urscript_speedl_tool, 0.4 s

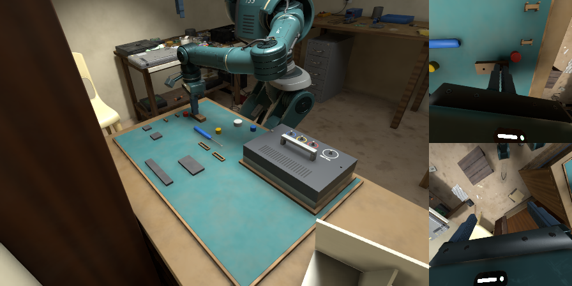R -167 170 1270, 0 100 0, 24 0 -97, 110. L -101 439 828, -1 100 0, -40 -1 92, 6. Base. Camera 477, -4 58 81, 100 6 0

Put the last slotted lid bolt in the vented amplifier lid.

speedl(in_tool([0.000, 0.000, 0.000, 0.00, 0.00, 0.00]), a=5) # right
rq_move(0) # right
speedl(in_tool([-0.013, -0.039, -0.098, 0.00, 0.00, -0.24]), a=5) # left
rq_move(255) # left
set_base([0.000, 0.000, 0.000])
